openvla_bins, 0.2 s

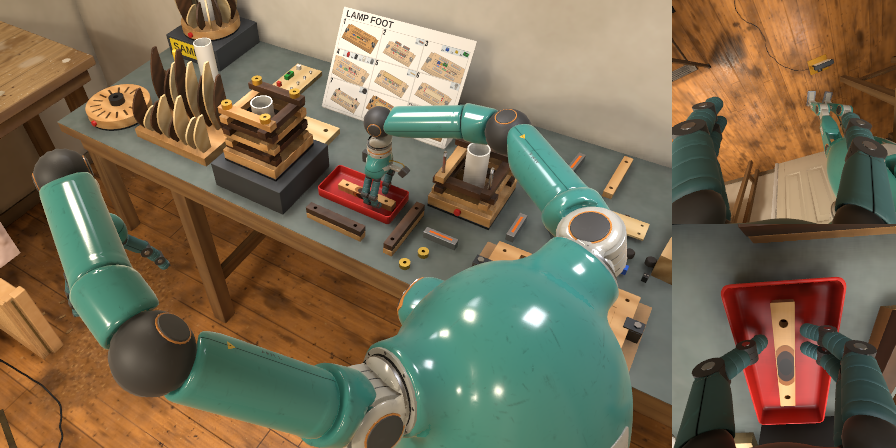R 113 -73 1552, 6 69 72, -56 62 -55, 36, tips 0 -27 145, 12 25 146, -12 26 146. L -351 95 975, 6 68 73, 84 -42 33, 126, tips 0 75 145, 12 -74 147, -12 -74 147. Base. Camera 1112, -5 -69 -73

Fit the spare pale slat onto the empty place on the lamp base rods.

127 109 108 128 128 128 71 128 128 128 128 128 128 128 128 128 128 128 128 128 128 128 255 128 128 128 128 128 128 128 128 128 128 128 128
